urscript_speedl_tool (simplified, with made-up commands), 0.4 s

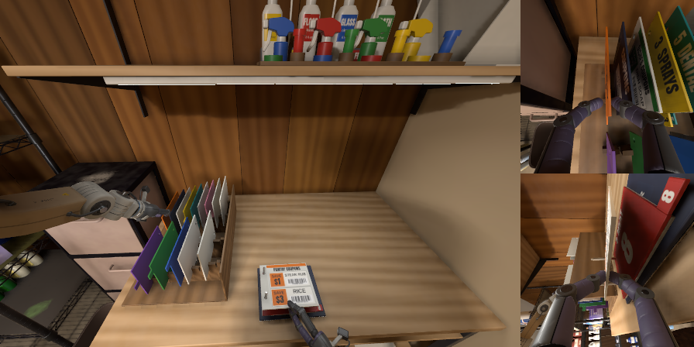R 95 626 230, -52 12 85, 3 99 -12, 0, tips 0 -7 145, 0 6 146. L -403 524 515, 4 79 62, 100 -9 4, 11, tips 0 14 146, 0 -14 146. Base. Head -2 32. Camera 1503, 0 53 85, 100 0 0

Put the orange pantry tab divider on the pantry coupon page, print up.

right: speedl(in_tool([0.000, 0.009, 0.004, -0.10, 0.00, 0.05]), a=5)
right: rq_move(255)
right: set_thumb([0.000, 0.000, 0.000])
right: set_index([0.000, 0.000, 0.000])
left: speedl(in_tool([-0.003, -0.001, 0.004, 0.00, 0.00, 0.00]), a=5)
left: rq_move(231)
left: set_thumb([0.000, 0.000, 0.000])
left: set_index([0.000, 0.000, 0.000])
set_base([0.000, 0.000, 0.000])
set_head([0.00, 0.00])
